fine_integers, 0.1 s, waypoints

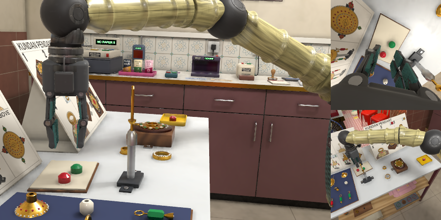R 848 295 944, 0 0 -100, -98 -20 0, 38. Camera 642 962 1152, 2 -98 -21, -100 -3 4
84751,29478,94395,-24318,19853,19,3770

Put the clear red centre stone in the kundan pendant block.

84459,31323,91585,-24292,19789,-27,3770
